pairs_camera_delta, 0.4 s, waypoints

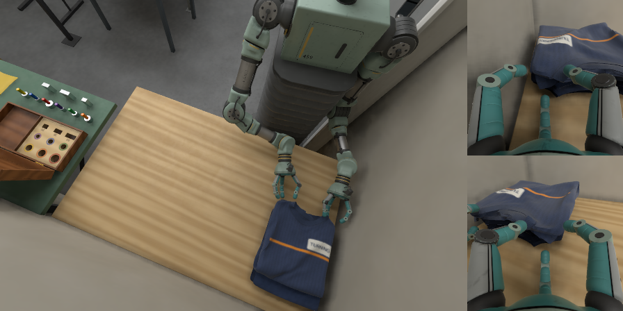R 230 178 948, -2 99 -14, -88 5 47, 67, tips 0 -42 147, 36 21 147, -36 21 147. L 428 267 931, -36 93 -12, -82 -37 -43, 68, tips 0 42 147, 36 -21 147, -36 -21 146. Base. Camera 1822, 4 -33 -94

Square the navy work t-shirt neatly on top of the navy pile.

R: position x=-2 y=+37 z=-10 rotation rx=+0.5 ry=-0.3 rz=-0.4 grip=+2 thumb thumb_x=+0 thumb_y=+0 thumb_z=+0 index index_x=+0 index_y=+0 index_z=+0 middle middle_x=+0 middle_y=+0 middle_z=+0 | L: position x=-9 y=+22 z=-8 rotation rx=-0.3 ry=+0.7 rz=+0.2 grip=+1 thumb thumb_x=+0 thumb_y=+0 thumb_z=+0 index index_x=+0 index_y=+0 index_z=+0 middle middle_x=-1 middle_y=+0 middle_z=+0 | base forward=+0 left=+0 turn_left=+0.0
